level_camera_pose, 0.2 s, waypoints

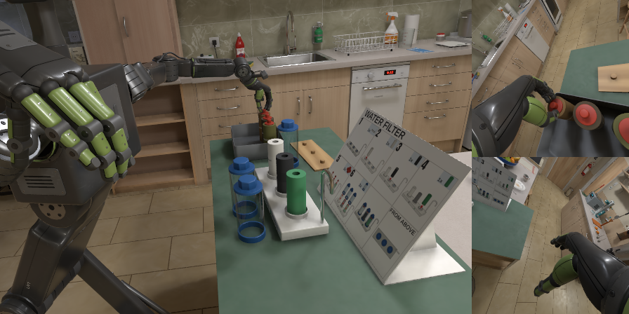R -179 132 311, 0 100 0, 98 0 -19, 96, tips 15 -12 123, 21 106 124, 4 106 125, -13 107 122, -28 104 102. L 83 445 1429, 1 100 -1, -69 0 -73, 22, tips 15 -28 124, 23 -65 125, 6 -65 126, -10 -40 66, -21 -39 59. Base. Camera 595, -4 42 91, 100 9 0
R455533328500600500598500481096t500500500i500500500m500500500r500500500l500500500 L521611607501600499431500427022t500500500i500500500m500500500r500500500l500500500 B500500500

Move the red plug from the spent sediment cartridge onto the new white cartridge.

L521611607501600499431500427017t500496500i500504500m500506499
